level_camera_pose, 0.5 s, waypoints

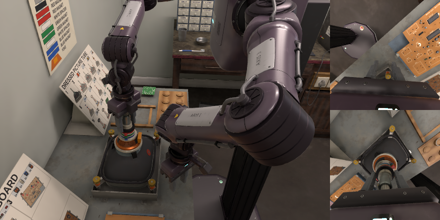R -123 597 681, 0 100 1, 60 -1 80, 53. L 55 675 493, 0 100 1, -74 1 -68, 38. Base. Camera 834, 1 61 79, 100 -2 0
R469649420500600501560499580053 L514669373500600501426501432038 B500500500

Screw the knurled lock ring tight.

R470649420500600500600500491047
